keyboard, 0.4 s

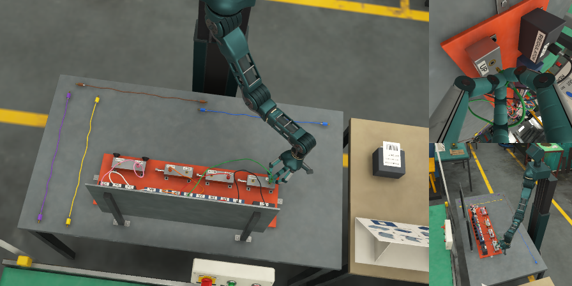R 358 1842 617, -54 72 -43, -57 -69 -45, 1, tips 0 0 148, 12 7 151, -11 7 151. Base. Camera 1927, 6 92 38, 100 -6 0

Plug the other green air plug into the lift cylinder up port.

> a1 f6 s2 i1 e1 z16
